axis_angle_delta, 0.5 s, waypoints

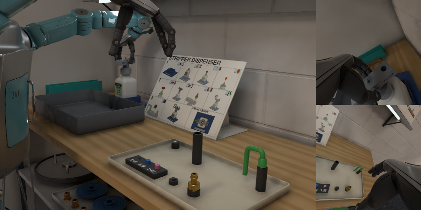R 502 -281 334, 0 0 -100, 100 0 0, 96, tips 15 -12 123, 21 106 124, 4 106 125. L 467 626 222, 0 0 -100, 84 -54 0, 47, tips 16 -16 125, 24 -77 125, 6 -78 126. Base. Camera 470 -975 381, 10 97 -23, 100 -10 1

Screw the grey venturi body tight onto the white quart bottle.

right position: -0.1 0.0 0.0
left position: 0.0 0.0 0.0; rotation: 0.10 0.12 -0.99 0.7; gripper: 2.9; thumb: -0.1 -1.0 0.0; index: 0.0 0.9 0.0; middle: 0.0 1.0 0.0
base: 0.0 0.0 0.0
